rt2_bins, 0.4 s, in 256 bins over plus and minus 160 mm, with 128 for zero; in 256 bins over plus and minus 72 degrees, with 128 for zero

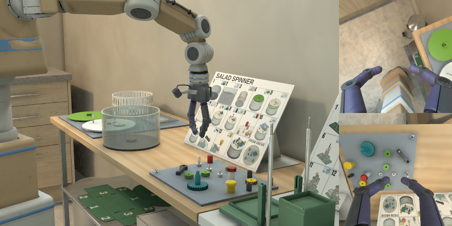R 372 -558 141, 0 1 -100, 32 95 1, 24, tips 0 -21 146, 0 20 146. L 320 454 251, 15 21 -97, 81 -58 0, 57, tips 0 37 137, 0 -37 137. Base. Camera -705 -1525 500, 69 70 -21, 71 -70 -1

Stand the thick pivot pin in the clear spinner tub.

0 159 152 87 128 128 139 206 128 128 128 128 128 128 129 128 128 128 128 128 138 128 128 128 128 128 128 128 128 128
